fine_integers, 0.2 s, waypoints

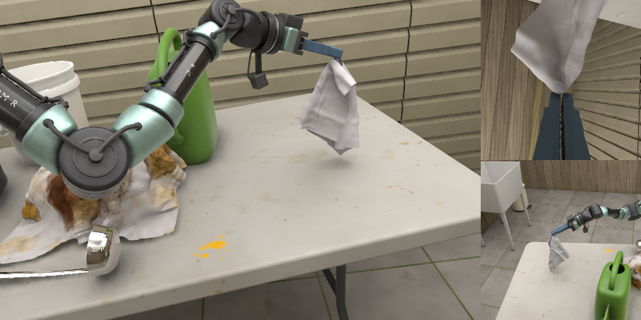R 570 -380 263, 75 -54 -39, 59 81 0, 2. Camera -149 -588 444, 75 47 -47, 47 -87 -12
57023,-38019,26335,6161,18915,-4043,158

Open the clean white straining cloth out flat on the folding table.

55429,-38023,24283,6183,19362,-3924,294
